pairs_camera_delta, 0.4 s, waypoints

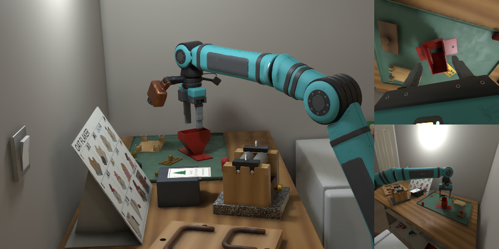R 21 -7 2051, 4 97 25, 43 21 -88, 73. Base. Camera 616, -5 -97 -25

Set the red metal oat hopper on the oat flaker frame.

position x=+2 y=+37 z=+9 rotation rx=-0.1 ry=-0.5 rz=-0.2 | base forward=+0 left=+0 turn_left=+0.0
